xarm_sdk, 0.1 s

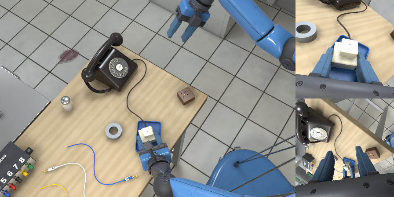R 555 -216 192, 31 42 -85, -75 -44 -49, 47. L 507 106 25, 60 -62 -50, -71 -70 1, 50. Camera 302 429 1104, 23 -38 -90, -89 -46 -3
right.set_servo_cartesian([555.3, -216.1, 191.5, -150.2, 10.5, -53.6])
right.set_gripper_position(423)
left.set_servo_cartesian([506.8, 105.7, 25.0, 178.9, -59.8, -44.6])
left.set_gripper_position(448)

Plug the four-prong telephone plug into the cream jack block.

right.set_servo_cartesian([555.4, -216.0, 191.5, -150.2, 10.5, -53.6])
left.set_servo_cartesian([506.8, 105.7, 24.8, 178.7, -59.7, -44.5])
left.set_gripper_position(583)
